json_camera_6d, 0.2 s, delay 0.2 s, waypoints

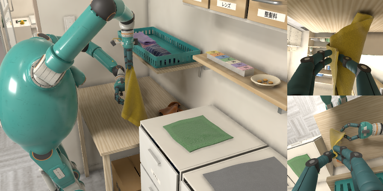R -70 -147 1472, 3 92 40, -12 -39 91, 0, tips 0 -6 146, 12 3 147, -12 6 147. L -97 28 1606, 22 73 -65, 97 -11 19, 15, tips 0 16 146, 12 -16 147, -12 -16 147. Base. Camera 868, -3 -90 -43
{"right": {"position": [-0.070, -0.147, 1.472], "rotation": [-0.992, 0.080, -0.101, -0.124, -0.393, 0.911], "gripper": 0.000, "thumb": [0.000, -0.006, 0.146], "index": [0.012, 0.003, 0.147], "middle": [-0.012, 0.006, 0.147]}, "left": {"position": [-0.097, 0.028, 1.606], "rotation": [-0.067, 0.674, 0.735, 0.974, -0.115, 0.194], "gripper": 0.015, "thumb": [0.000, 0.016, 0.146], "index": [0.012, -0.016, 0.147], "middle": [-0.012, -0.016, 0.147]}, "base": [0.000, 0.000, 0.000]}

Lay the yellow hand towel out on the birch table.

{"right": {"position": [-0.070, -0.146, 1.472], "rotation": [-0.992, 0.079, -0.101, -0.124, -0.393, 0.911], "gripper": 0.000, "thumb": [0.000, 0.012, 0.137], "index": [0.012, -0.011, 0.140], "middle": [-0.012, -0.008, 0.140]}, "left": {"position": [-0.094, 0.028, 1.606], "rotation": [-0.070, 0.683, 0.727, 0.974, -0.109, 0.197], "gripper": 0.009, "thumb": [0.000, 0.015, 0.145], "index": [0.012, -0.014, 0.146], "middle": [-0.012, -0.014, 0.146]}, "base": [0.001, 0.000, 0.000]}
